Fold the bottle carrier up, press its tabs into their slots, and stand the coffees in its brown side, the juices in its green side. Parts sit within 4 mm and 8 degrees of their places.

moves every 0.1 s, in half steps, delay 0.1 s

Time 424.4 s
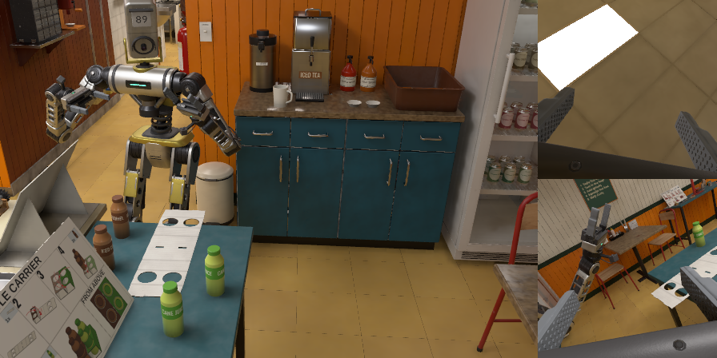C526 R342652710589507456455519413110e272703775 L420630679454426450581489442110e460713762

L454512509450476451500e492498470
L455514510450476451500e495496469
L456514508448476451500
L457516506447476452500
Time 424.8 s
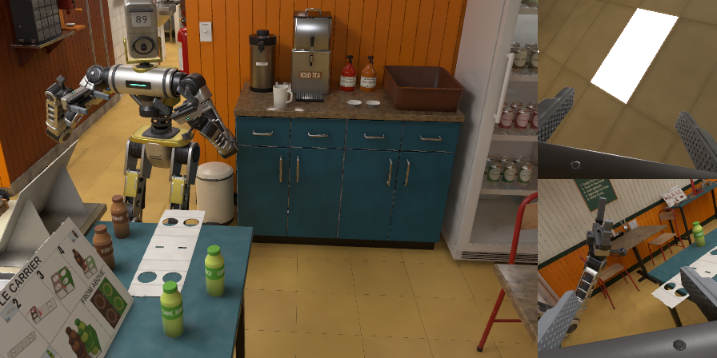C526 R342652710589507456455519413110e272704775 L412632681437430465578447466110e458713757

L456516503447476452500
L457518501449476453500
L460518501447476452500
L461518499447478452500
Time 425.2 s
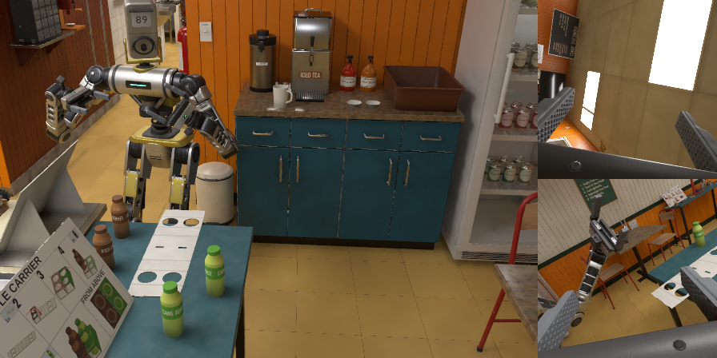C526 R342652710589507456455519413110e272704775 L402636682420445477555417506110e460710750

L462520495448478451500
L465520494450478451500
L473516496457482459500
L480512495466486470500
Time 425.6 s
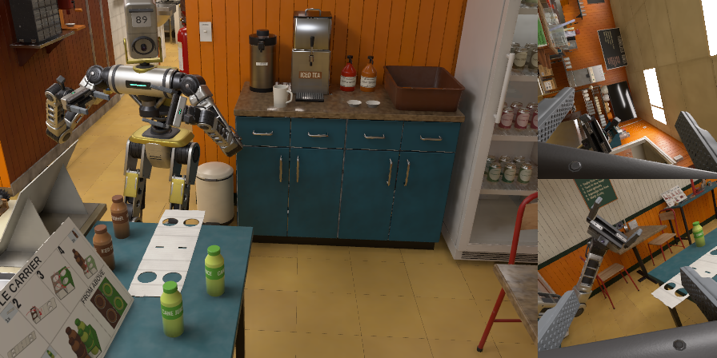C526 R342652710589507456455519413110e272704775 L393641681406471479515415551110e466703743

L488506497481492484500
hold
hold
hold
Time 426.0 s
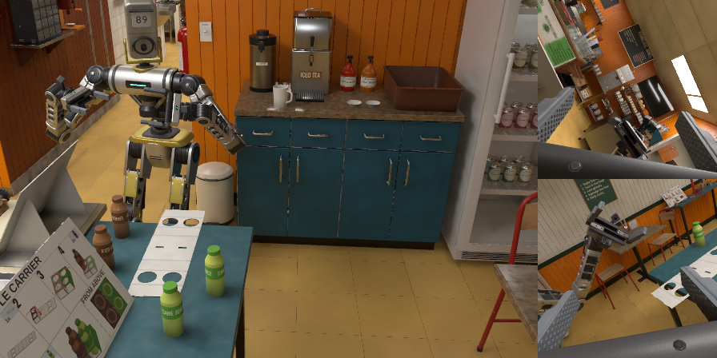C526 R342652710589507456455519413110e272704775 L391642680405478478504421561110e467701742

B500500502
B500500507
B500500514
B500500522
L503500499 B499500529
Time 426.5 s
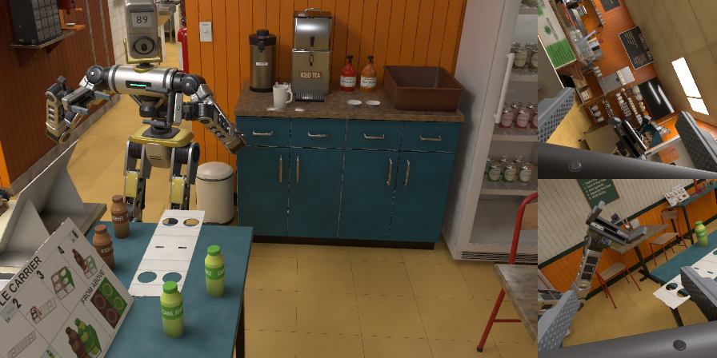C526 R344652709590507458457519412110e273704773 L394642680405478476503421561110e468701744

R503500499 B499500537
B499500544
B500500550
B500500556
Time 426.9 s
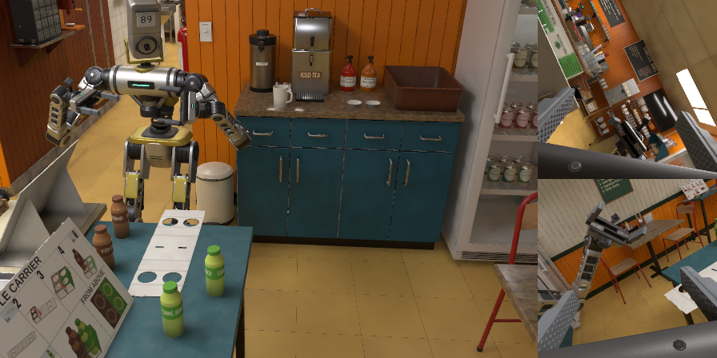C526 R355652707594507467467519408110e277704762 L407642684409478466496421561110e473701755

B499500561
L502500501 B499500566
B499500571
B499500575
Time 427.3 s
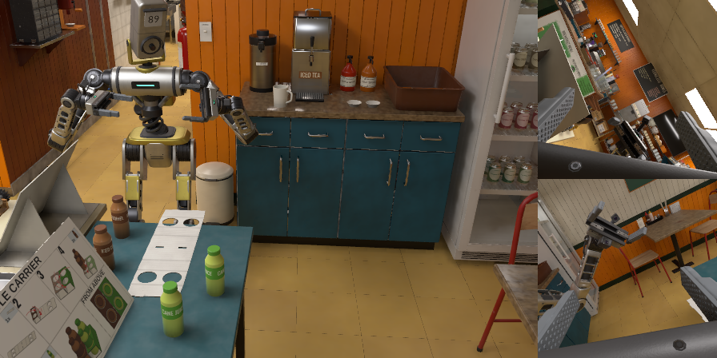C526 R372652705599507485484519403110e285704746 L427642692416478450486421559110e480701774

L500500500501500498500 B499500579
B499500581
B499500583
B499500584
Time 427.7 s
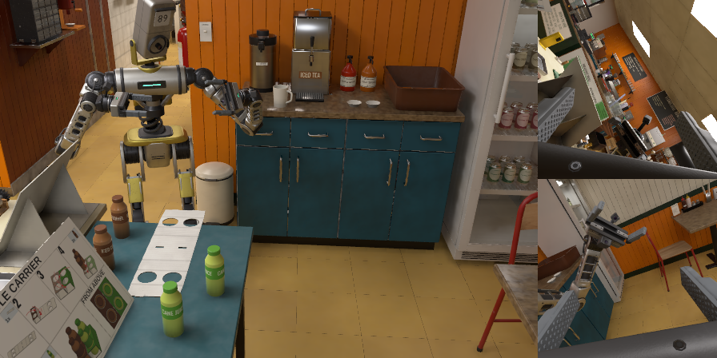C526 R394652708599507508507519402110e300704727 L451642708430479432472420554110e484701800

B499500585
B499500585
R500500500 B499500584
B499500582
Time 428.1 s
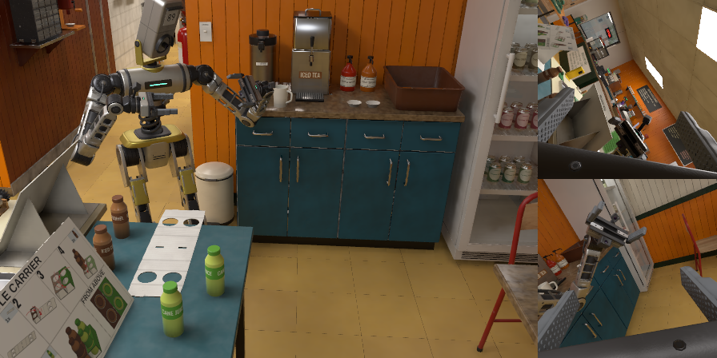C526 R417652717594507533531519407110e321704712 L472642731449479416459420545110e480701828

B499499580
B499499577
B499500574
B499501570
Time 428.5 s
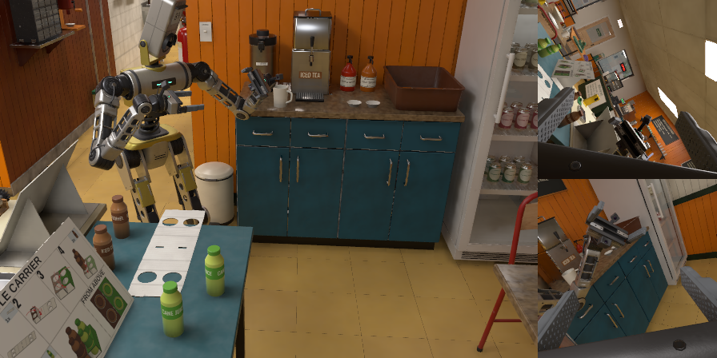C526 R437652732582507557555519419110e349704701 L487642761473479406449420532110e467701859

B499500565
L498500499 B499500559
B499500553
B500500547
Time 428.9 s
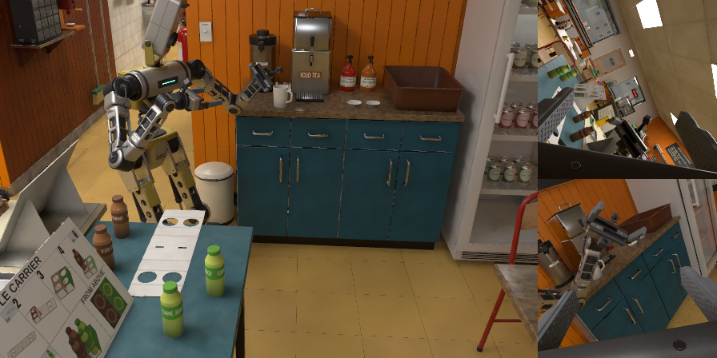C526 R448652744571507570568519429110e363704699 L492642781490479403444420523110e458701872

B500500541
B500500534
L501500498 B499500527
R498500499 B499500520
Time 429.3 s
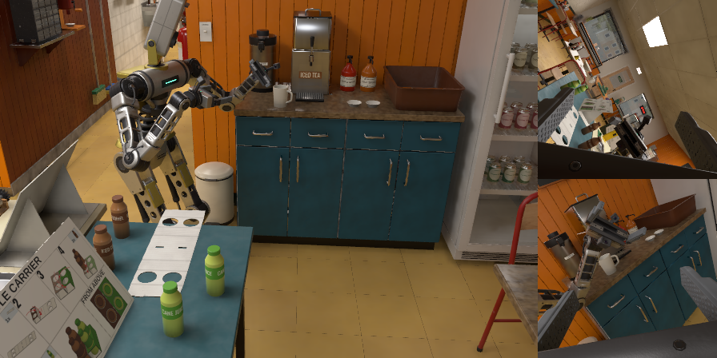C526 R455652755561507579577519439110e378704699 L493642798503479402441420515110e447701884

B500500512
R499500497 L499500497
B504500500
B509500500
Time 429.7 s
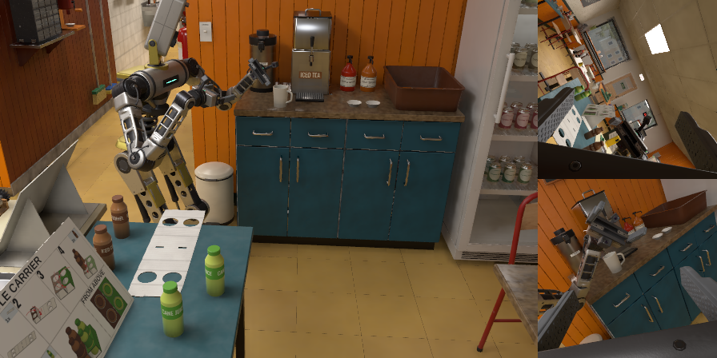C526 R456652758559507581579519441110e380704699 L493642801506479402441420513110e445701886

B515500500
B521500500
B526500500
B532500500
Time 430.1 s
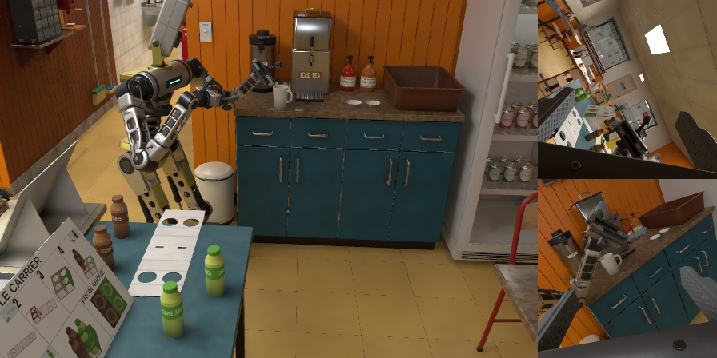C526 R461652755559507581578519441110e385704697 L498642798506479402441421514110e451701883

B537500500
B543500500
B548500501
B552500501
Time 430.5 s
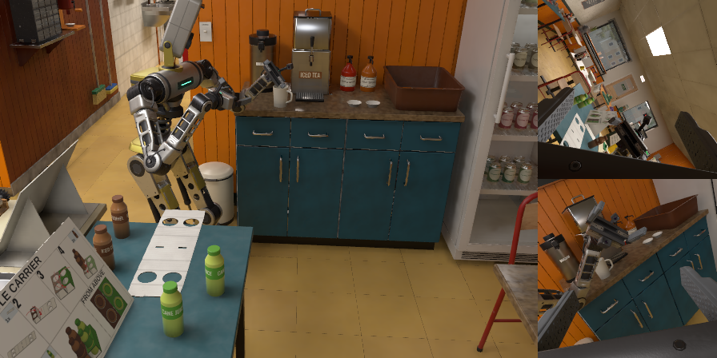C526 R475652749559507581578519441110e399704690 L513642792506479402441421513110e465701877

B556500500
B559500500
B563500500
B566500500
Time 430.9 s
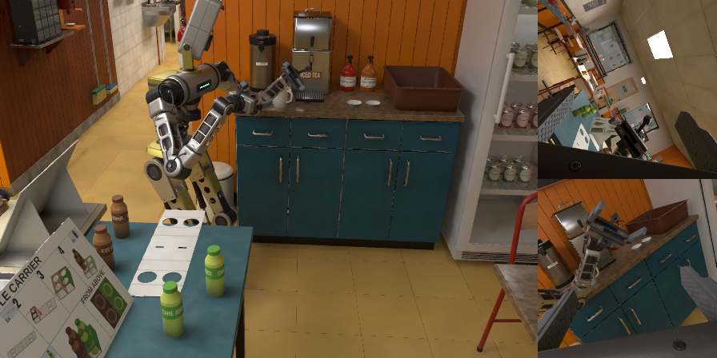C526 R497652739559507581579519441110e421704680 L534642782506479402441420513110e486701867

B569500500
B571500500
B572500500
B574500500
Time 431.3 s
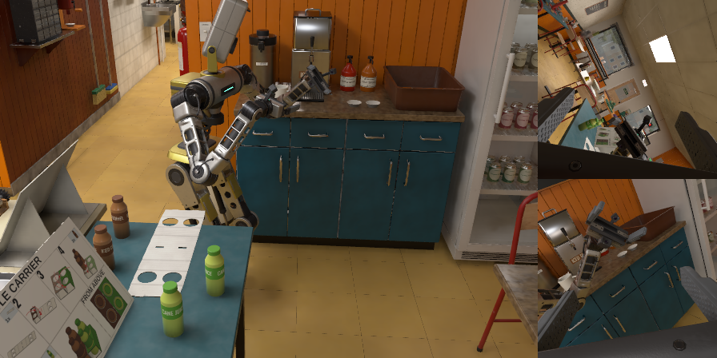C526 R527652725559507581579519441110e455704665 L565642768506479402441420513110e520701851

B575500500
B575500500
B574500500
B573500500
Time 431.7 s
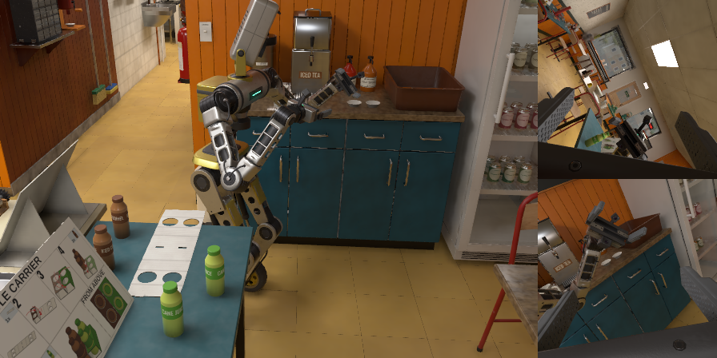C526 R553652713559507581579519441110e477704655 L590642756506479402441420513110e542701841

B572500500
B571500500
B569500500
B567500500
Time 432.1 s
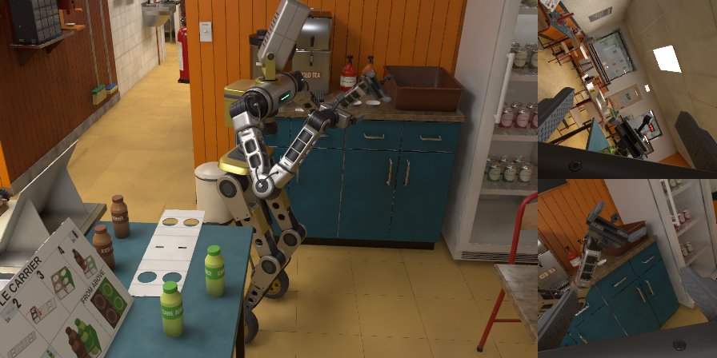C526 R581652700559507581579519441110e506704642 L619642743506479402441420513110e570701828

B563500500
B560500500
B556500500
B552500500
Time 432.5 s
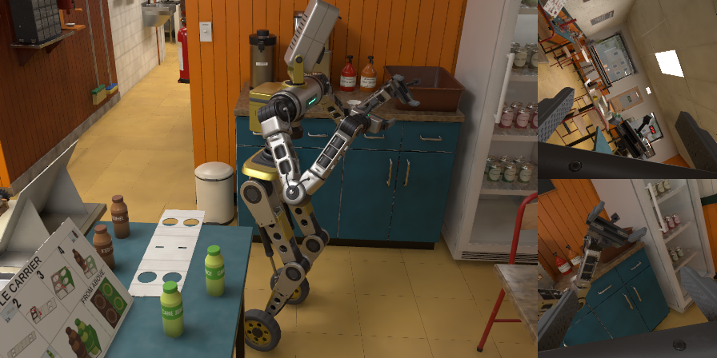C526 R609652687559507581579519441110e536704627 L646642730506479402441420513110e601701814

B547500501
B542500501
B537500500
B532500499
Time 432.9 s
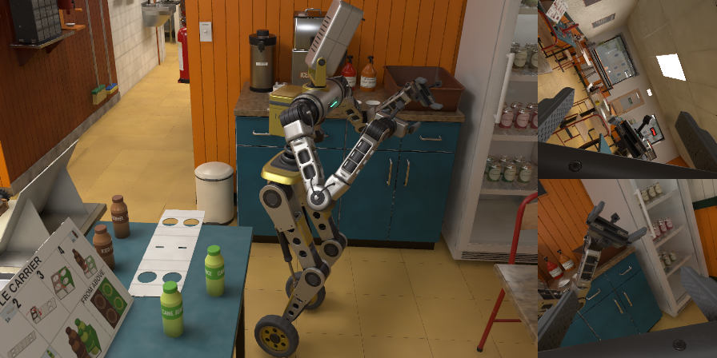C526 R627652679558507581579519441110e553704620 L664642722506479402441420513110e618701806

B527500500
B521500500
B515500500
B509500500
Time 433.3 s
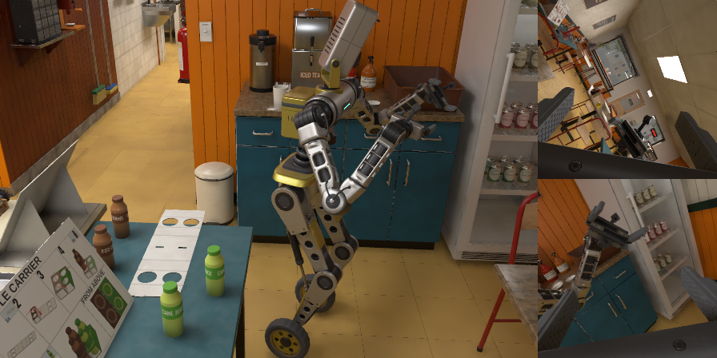C526 R636652675559507581579519441110e560704616 L674642718506479402441420513110e625701803

hold
B502500497
B503500492
B505500486
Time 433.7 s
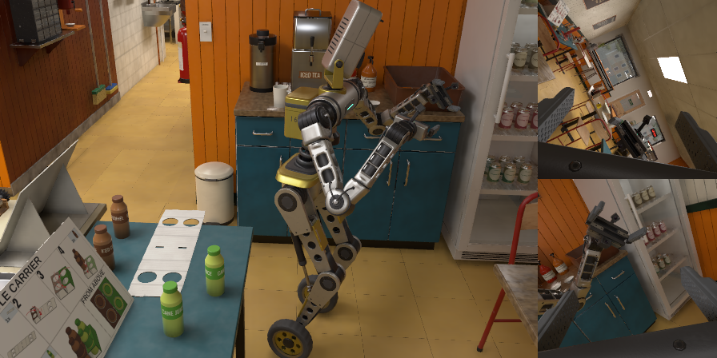C526 R638652674559507581579519441110e562704615 L676642717506479402441421514110e628701802

B507500480
B509500474
B511500469
L501500498 B513499464
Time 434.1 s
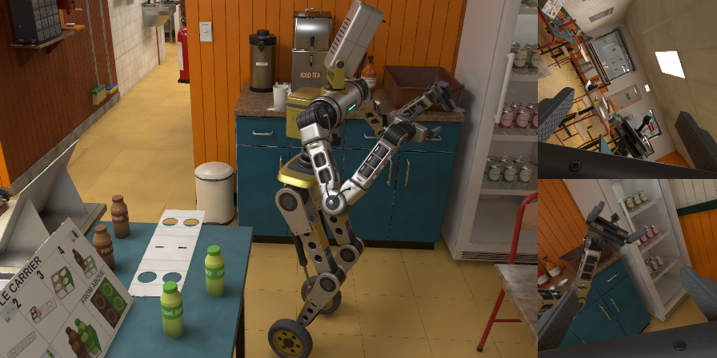C526 R638652668563507577575519437110e559704614 L678642709500479402442420517110e635701796

B514499459
R499500497 B516499454
B517500450
B519499445
